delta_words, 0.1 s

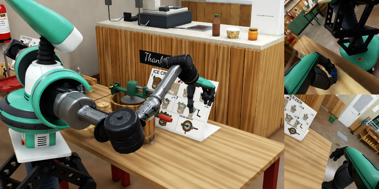R 187 513 1186, 3 100 3, 78 -5 62, 71, tips 14 4 124, 24 89 126, 6 90 126, -10 41 67, -21 39 59. L -348 780 1651, -2 100 -1, -35 0 94, 8, tips 15 -35 124, 24 -57 126, 6 -58 125, -10 -40 65, -21 -39 58. Base. Camera 846, -2 36 93, 100 4 0

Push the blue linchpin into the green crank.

R right 0 close 1t500499500i500501500m500500500r500500500l500500500 L close 8t501490498i499505498m500503499r500500497l501500497 B500500500
